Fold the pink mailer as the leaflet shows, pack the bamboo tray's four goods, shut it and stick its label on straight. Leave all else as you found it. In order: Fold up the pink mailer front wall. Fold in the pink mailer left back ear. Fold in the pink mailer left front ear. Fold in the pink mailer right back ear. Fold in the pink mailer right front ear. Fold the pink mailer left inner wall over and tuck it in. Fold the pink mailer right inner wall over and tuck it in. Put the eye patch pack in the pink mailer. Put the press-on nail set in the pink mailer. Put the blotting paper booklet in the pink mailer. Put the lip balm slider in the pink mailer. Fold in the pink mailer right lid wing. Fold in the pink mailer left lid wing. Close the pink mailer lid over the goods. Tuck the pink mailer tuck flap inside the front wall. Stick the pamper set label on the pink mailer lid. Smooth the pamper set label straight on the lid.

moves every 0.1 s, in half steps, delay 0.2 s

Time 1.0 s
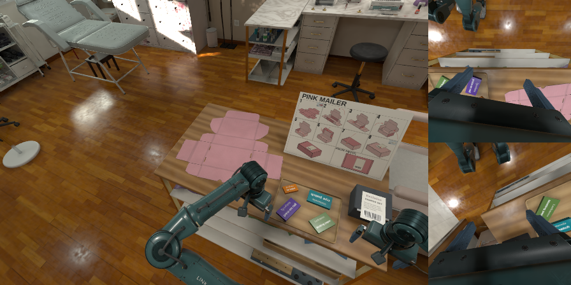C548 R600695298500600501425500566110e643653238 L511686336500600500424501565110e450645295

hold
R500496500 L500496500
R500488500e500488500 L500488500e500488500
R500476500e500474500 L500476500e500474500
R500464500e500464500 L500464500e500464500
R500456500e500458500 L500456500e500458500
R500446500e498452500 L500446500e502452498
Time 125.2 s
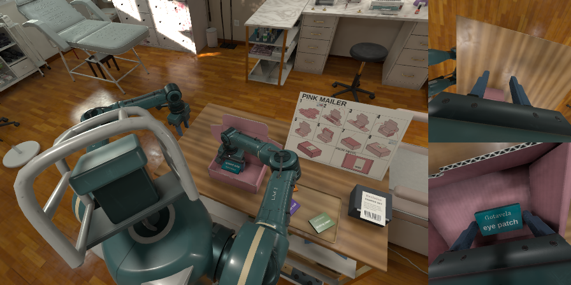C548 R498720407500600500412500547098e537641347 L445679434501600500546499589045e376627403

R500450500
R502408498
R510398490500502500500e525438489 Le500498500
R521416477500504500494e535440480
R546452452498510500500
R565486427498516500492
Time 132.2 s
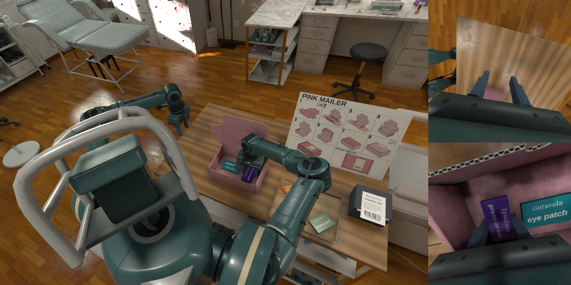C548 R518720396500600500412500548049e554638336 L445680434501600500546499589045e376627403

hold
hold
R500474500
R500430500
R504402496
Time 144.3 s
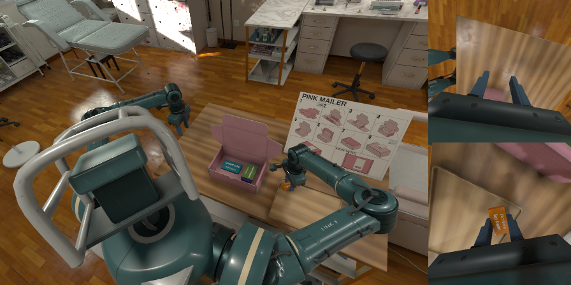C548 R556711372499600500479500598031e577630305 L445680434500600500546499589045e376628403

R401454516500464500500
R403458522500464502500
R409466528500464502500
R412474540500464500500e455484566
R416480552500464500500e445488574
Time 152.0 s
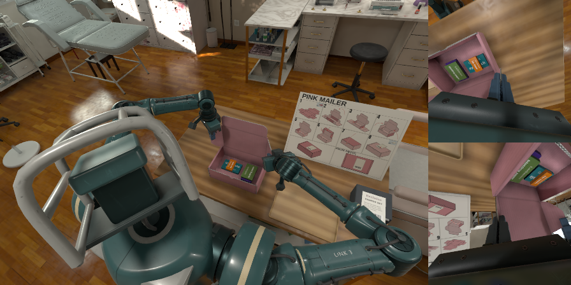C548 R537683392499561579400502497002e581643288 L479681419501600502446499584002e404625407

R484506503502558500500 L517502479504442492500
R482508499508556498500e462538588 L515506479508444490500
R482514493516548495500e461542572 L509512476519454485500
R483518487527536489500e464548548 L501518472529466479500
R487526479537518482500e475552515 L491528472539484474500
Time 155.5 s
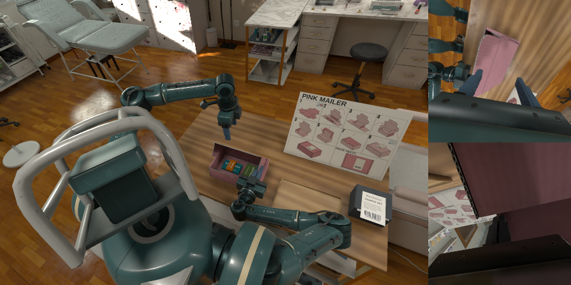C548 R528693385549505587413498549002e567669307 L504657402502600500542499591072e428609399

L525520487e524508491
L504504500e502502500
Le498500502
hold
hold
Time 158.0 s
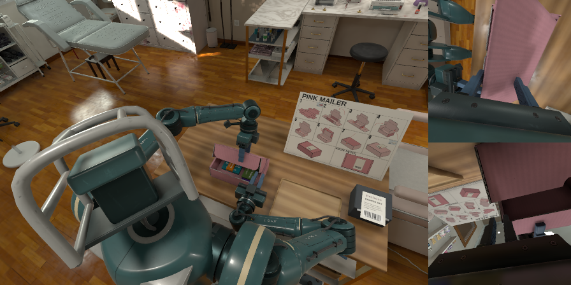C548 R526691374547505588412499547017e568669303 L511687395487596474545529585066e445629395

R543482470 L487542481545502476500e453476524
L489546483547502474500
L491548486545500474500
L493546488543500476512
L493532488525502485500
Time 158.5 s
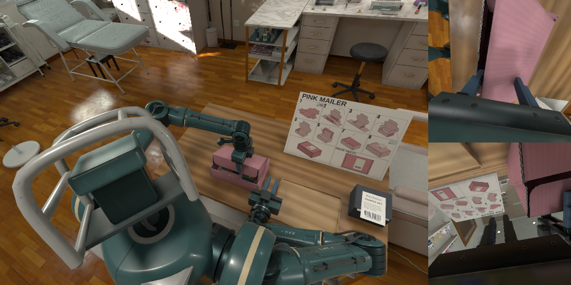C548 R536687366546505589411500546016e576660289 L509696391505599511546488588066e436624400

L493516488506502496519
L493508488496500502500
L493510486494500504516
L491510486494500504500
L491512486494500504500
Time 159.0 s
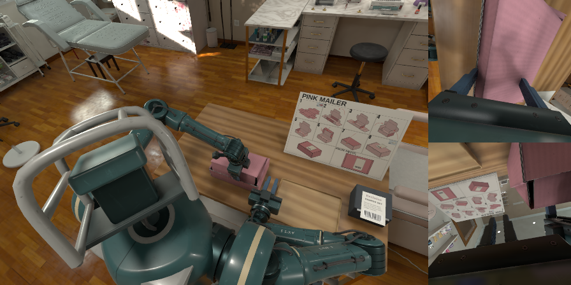C548 R537687366546505589411500546016e576661289 L508700388514596526544471585094e435622400

L493522488492500506500
L494534490490500508500
L494542492492500506500
L492548490
L492548492e508518498
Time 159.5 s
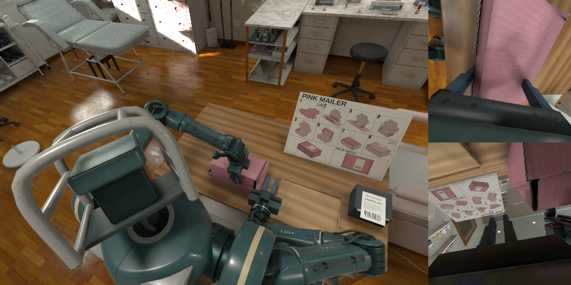C548 R536687366546505589411500546016e576660289 L507701387511597520545477586101e434624401

R504502502
hold
hold
hold
hold
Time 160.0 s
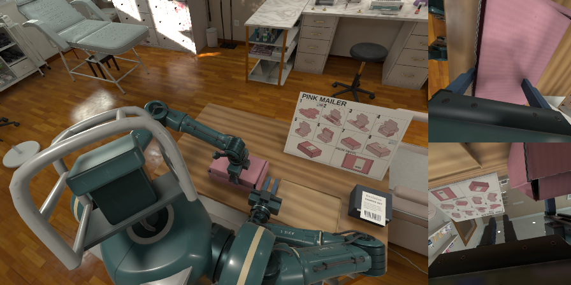C548 R536687366546505589411500546016e576660289 L507702386510598518545479587100e435624400

hold
hold
R504502504
hold
R504502504
hold
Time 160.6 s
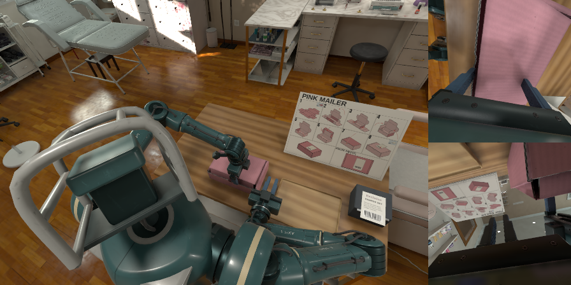C548 R537687366546505589411500546016e576660289 L507702386510598518545480587100e435624400

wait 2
L496544496
hold
L496540496500500502500
L496532498496500504500
L496520498494500506500
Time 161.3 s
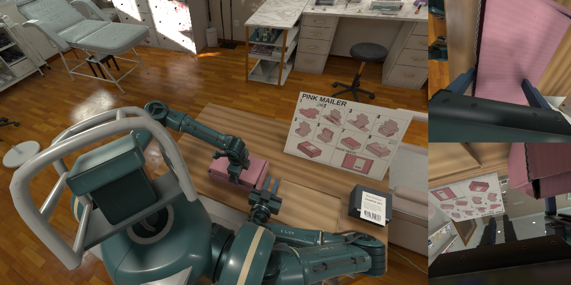C548 R537687366546505589411500546016e576660289 L507702386510598518545480587100e435624400

L496510498494500506500
L496500498492500506500
L498492500492500506500
L500486500490500506500
L500488498490500506500
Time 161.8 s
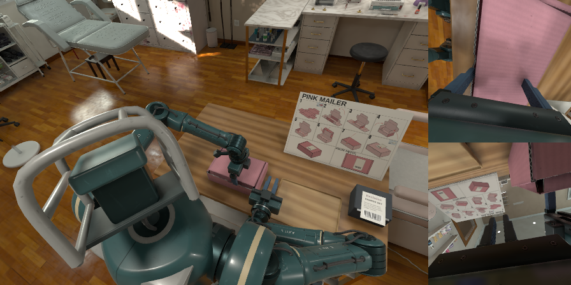C548 R537687366546505589411500546016e576660289 L506702385506599510546488588102e434626401

L500490498488500507500
L500492498488500507500
L498494500490500506500
hold
L500500500
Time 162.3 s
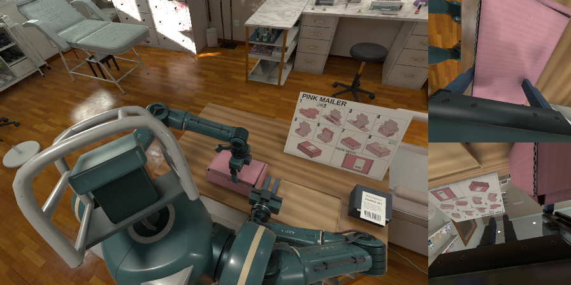C548 R537687367546505589411500546016e576660289 L506699385499600498547502588102e435627401

hold
hold
hold
L500504498502500498487
L498508498506500496474
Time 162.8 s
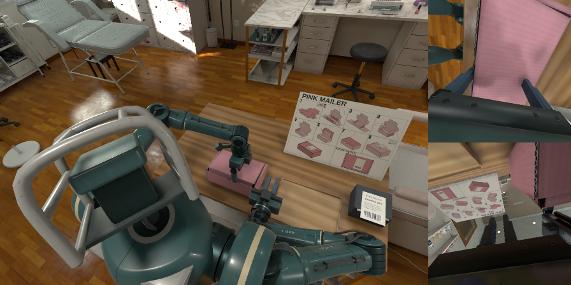C548 R537687367546505589411500546016e576660289 L506699385499600497547503588102e435627401

L498508498508500496500
L500508500508500496471
L498514498508500496500
L498518498506500496474
L496524500504500498500
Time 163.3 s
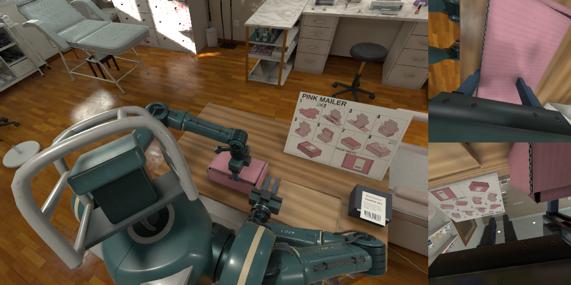C548 R537687366546505589411500546016e576660289 L506700385503600504547495588072e435626401

L496528500500500502500e504504498
L496530502492500506500
L496528502483500511500
L496528502479500513500
L494532500475500515500
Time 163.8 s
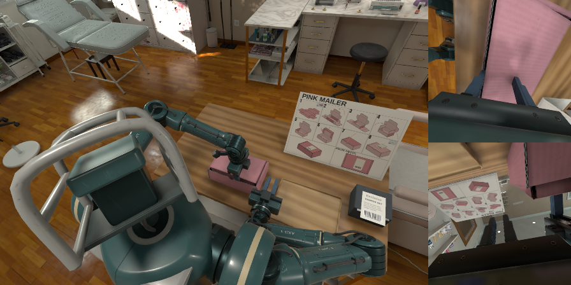C548 R537687366546505589411500546016e576660289 L506700384507599512546486588058e435624400

L494534500473500517500
L494536498473500517500
hold
hold
hold
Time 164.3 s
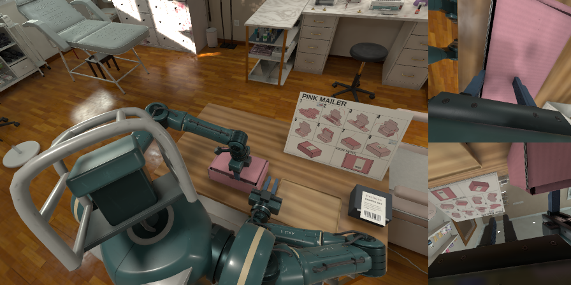C548 R537687366546504589411500546016e576660289 L506701385503600504547495588060e435626401

hold
hold
hold
hold
hold
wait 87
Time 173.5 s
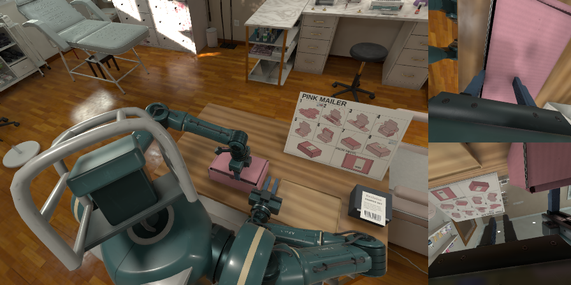C548 R537687366546505589411500546016e576660289 L507701385503600504547495588059e435627401

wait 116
L492528498479500513507
L492528500477500515510
L498518504481500511504
L498506502488500507500
L498508498488500507505
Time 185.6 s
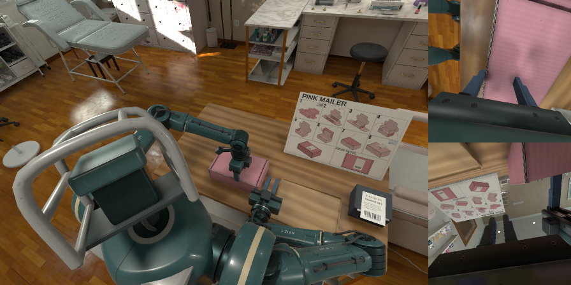C548 R537687366546505589411500546016e576661289 L506704385499600497547503588066e436629401

L498508500490500508500
hold
hold
R502502502
hold
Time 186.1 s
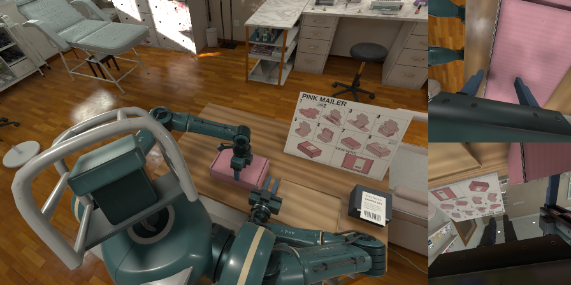C548 R537687366546505589411500546016e576660289 L506703385495599490547511588067e437631400

hold
R537504478485494485500 L500484506
R574506455471488469500 L498460510498498502488
R589504442466484462500 L497452520502498500500
R585504442466484462503 L495464532504500498479
R585504444464484460500 L492476546504500496500e486478505
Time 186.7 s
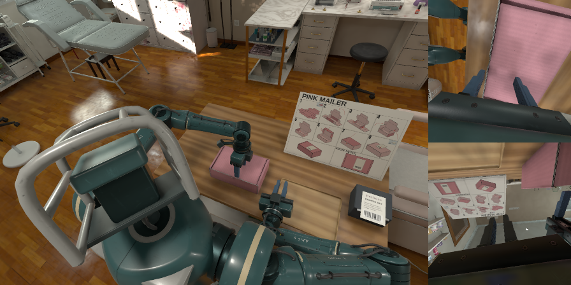C548 R547688361542510590410520540016e580653277 L506697387495599490546512588058e436629400

R587506442464484460500 L492482552504500496481e486480505
R589508440466484462500 L492480554506500496500e486486505
R587506440466484462500 L492480554506500498481e484494505
R587506440466486462500 L491482556506500498500
R585506440466486462507 L494482554506500496482
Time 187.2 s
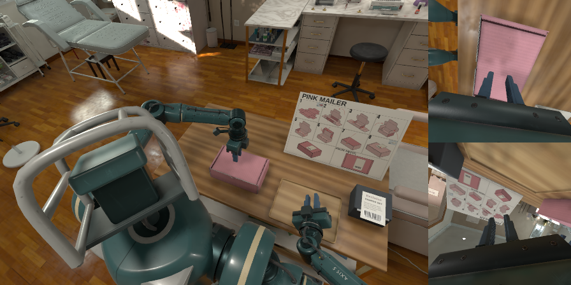C548 R573689343536527589424564511019e569634233 L503690400497600495546506589018e431624402

R585508438464484460500 L494482554506500496500
R583508438464484460500 L492482550506500498500
R579506442466484462500 L495488532504500498500
R575506443466486462500
R579506434466486460500
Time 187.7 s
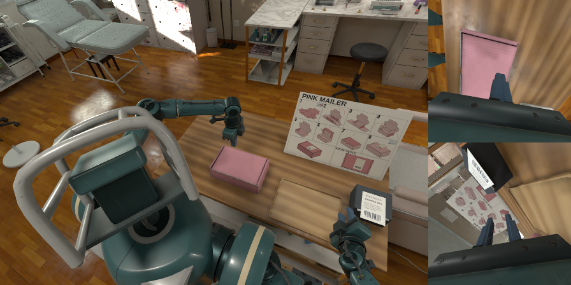C548 R595691327536542583452585478026e559626221 L501686413500600500546500589000e428623403

R579508426468486464500
R552506446479492479500
hold
R502502498
hold
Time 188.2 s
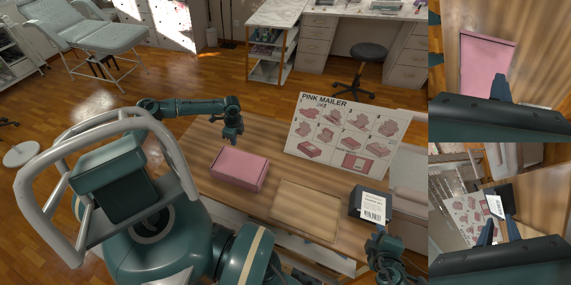C548 R611692314540550576477586455026e554626217 L501686413500600500546500589000e427623403

R500500500
hold
hold
hold
hold
hold
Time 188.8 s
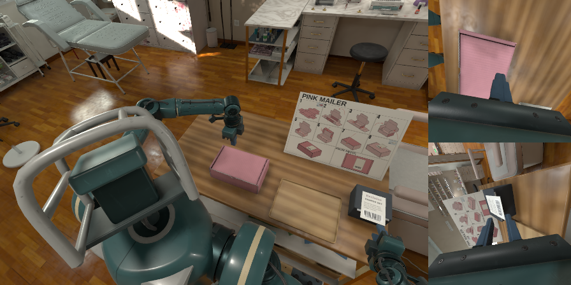C548 R611692314540550576476586456026e554626217 L501686413500600500546500589000e428623403

R498500500
R496500500500500498500
hold
R500500498
hold
R502500498502500500500
R506504500506500496500
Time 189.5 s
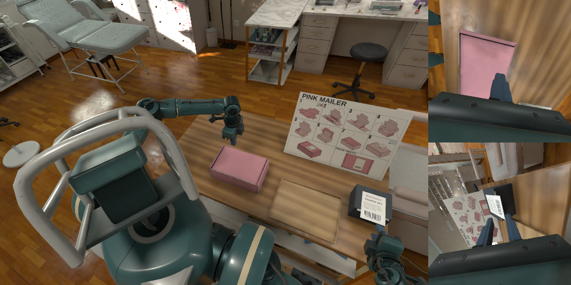C548 R610692314541550576477587456026e554626217 L501686413500600500546500589000e428623403

R506512504512500495500
R506514506514500493500
R504516510516498491500
R504516508516500491500
R503514512516500493500
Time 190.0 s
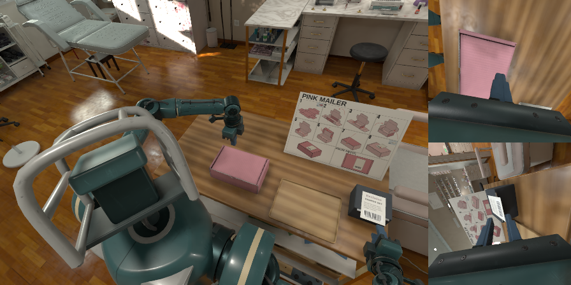C548 R612695314543539581482592465026e547646213 L501686413500600500546500589000e428623403

R507518516518498491500e455618524
R513524523525498487500e444640545
R515524533525498489496
R516516539e490576554
R518508539504500498495e506546544
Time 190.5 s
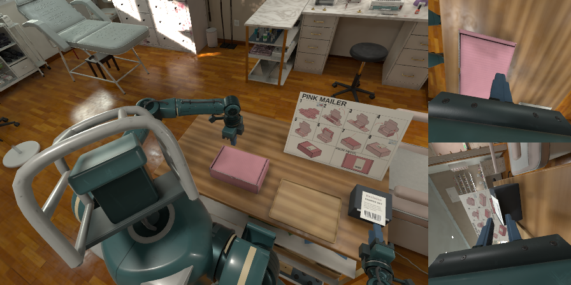C548 R614701320545519587491598483023e535679221 L501686413500600500546500589000e428622403

R519502533e504540542
R513500525500500500482e498534536
R507500512e499516520
Re500504504
hold
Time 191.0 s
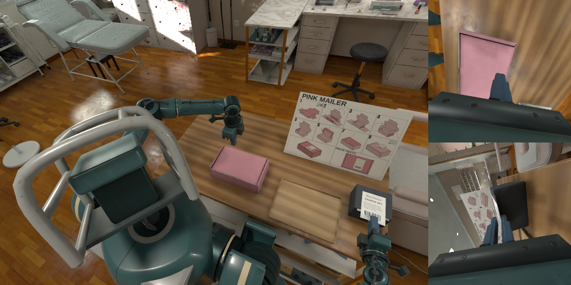C548 R618702328545517588492599485002e535688231 L501686413500600500546500589000e428622403

hold
hold
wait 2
R500494496
R498482494
R496468492e520456465
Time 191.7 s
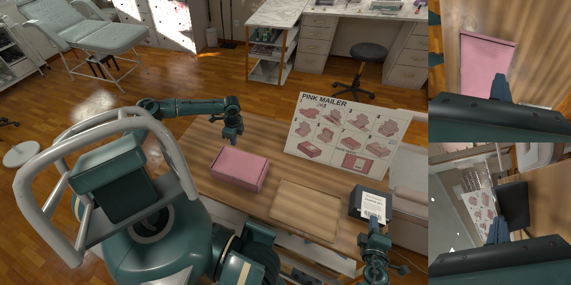C548 R618701328545516588492599486000e535689231 L501686413500600500546500589000e428623403

R494462490e522450463
R494458494e519452469
R490458500e515454471
R467468513e524438467
R447476526e546396464
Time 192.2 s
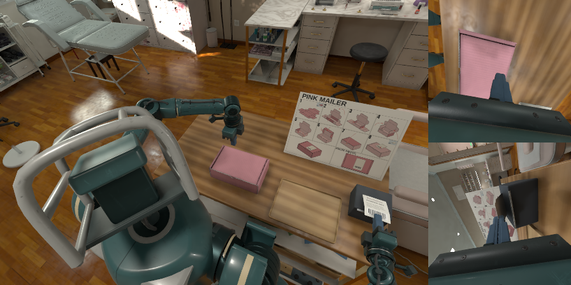C548 R616691326545517588492598485000e540677223 L501686413500600500546500589000e428622403

R428486541e573360477
R418498548498502500500e588362510
R403496558e586388538
R403500556e581418560
R405498554e577442576
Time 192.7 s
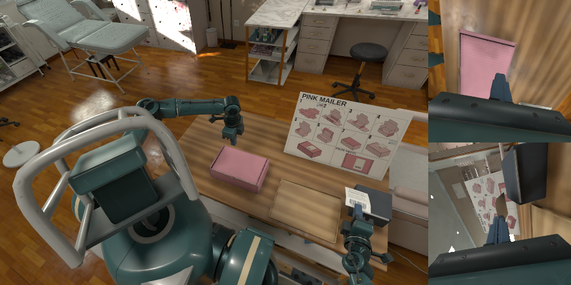C548 R596688337545517588492598485000e558646222 L501686413500600500546500589000e428623403

R403500556e576462596
R403498558e571482611
R403498558e561502621 Le500502502
R401498556e546522624
R399500555e532544624
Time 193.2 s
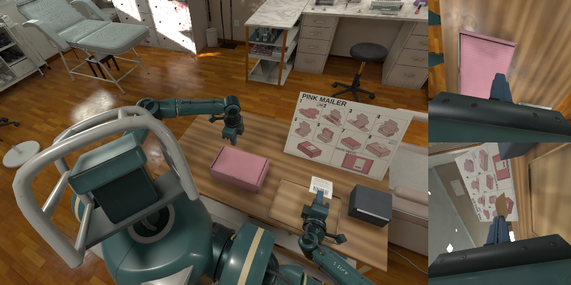C548 R570687351545517588492599485000e577637248 L501686413500600500546500589000e428623403

R401498558e518556629
R401498558
R401498558
R401498558
R401498558e458550636
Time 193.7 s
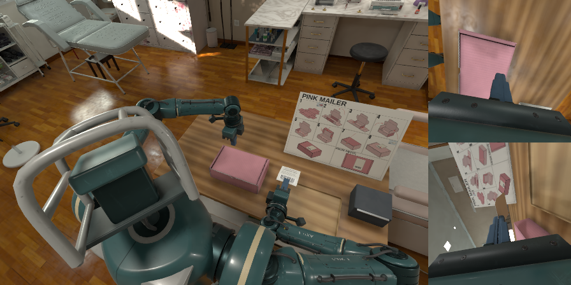C548 R546687365545517588491598485000e581648276 L501686413500600500546500589000e428623403

R401496558e444544630
R401496560e435542617
R399498557e423542605
R399498557e418536594
R399498557e412530584
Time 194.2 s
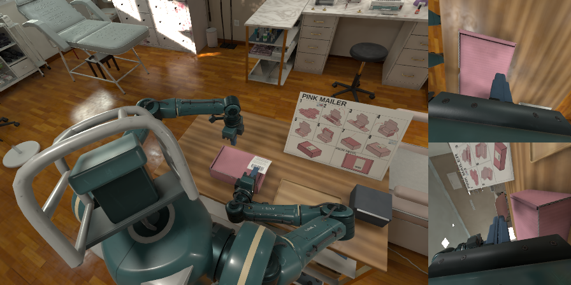C548 R517686382545517587491598485000e564664316 L501686413500600500546500589000e428623403

R422498542e431520559
R463498520
R494500504500498500500 L500500500
hold
R500500500
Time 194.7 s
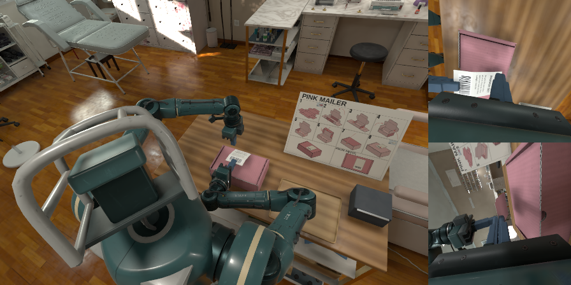C548 R501686390545517587491598485000e550669329 L501686413500600500546500589000e427623403

R500510500
R500530500
R500542498500498500500 L518516491
R498540498 L547542474
R498534496 L555562468e561530479
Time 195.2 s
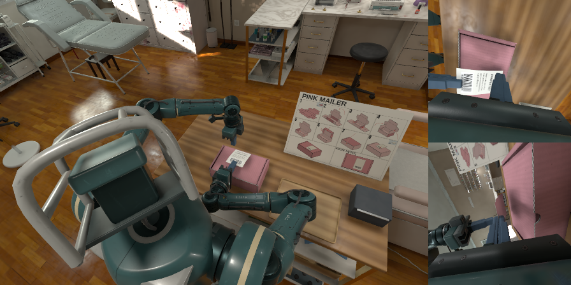C548 R501690390545517588492598485000e549670328 L502686413500600500546500589000e427623403

R496530494 L535568480
R496522494 L512556493
R496512496 L502540498
L502528500
L502522500
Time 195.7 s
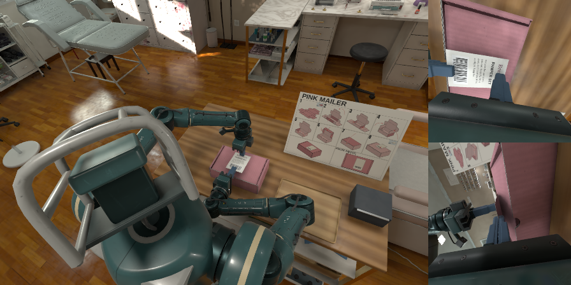C548 R500698389544517588492598485000e548674326 L510702408500600500546500589000e438631400

L500516500
hold
R500500500
hold
hold
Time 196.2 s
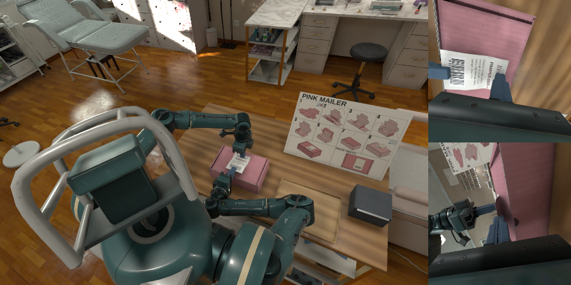C548 R500698389544517588492598485000e548674326 L511703408500600500546500589000e438632400

R500498500500500500510
R500496500
hold
R500496498
R493496484
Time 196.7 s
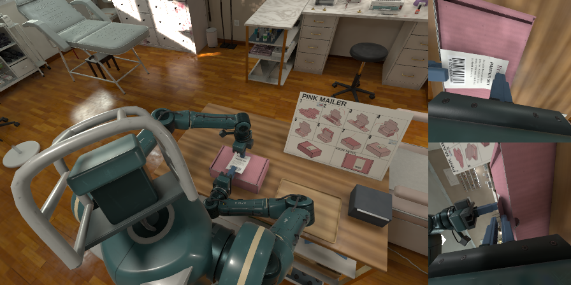C548 R500697389544517588492598485010e548674326 L511703408500600500546500589000e438632400

R485498469e491528484
R490496455e495538468
R502492446e508536456 L498516500500500502515
R527484435e527532435 L496516494
R543480430e540530414 L492516490500500502528
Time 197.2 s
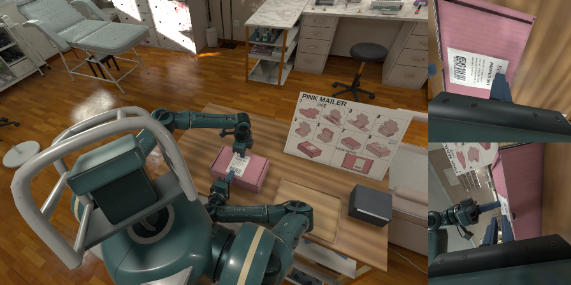C548 R498696379544517588492598485010e548680320 L511703408500600500546500589002e438632399

R534486454e529516437 L493516488
R515496485e509504476 L491516488498500500525
L491516488498500500500
L491516488498500502522
L489516485
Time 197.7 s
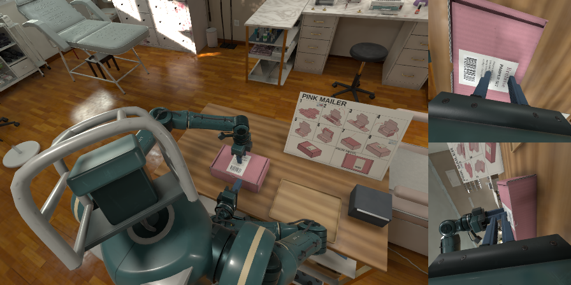C548 R504693369544517588492598485010e554684308 L509703404501600501546499589042e436632400

L491516488498500502522
L491516486
L491514486498500502522
L489514483
L489514485496500504500e500496500
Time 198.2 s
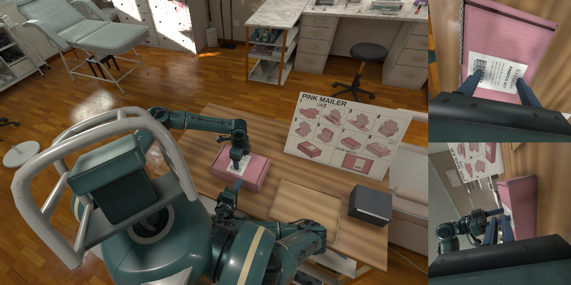C548 R504693369544517588492599485010e554684308 L507704400501600502546498589083e434631401

L491514488e498498500
hold
hold
hold
R508494496500500500512e507500488 L492476492
R516488491500500500525e513500479 L486440491
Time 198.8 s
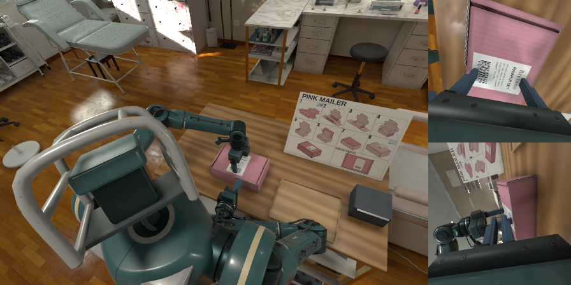C548 R505693369544517588492598485010e554684308 L506704399501600502546498589091e433630402

R521484487e517498473 L472420491
R521486487500500500528e515498471 L453430482
R520486491e515498471 L439438477
R520486491500500500522e515498473 L435446477
R518488491e515494479 L459466486
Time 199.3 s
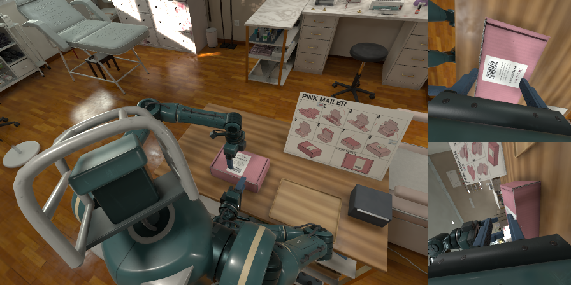C548 R508690367544517588492598485038e557684303 L500690396500600500546499589090e427622403

R514490491
R510494494 L498500498
hold
hold
hold
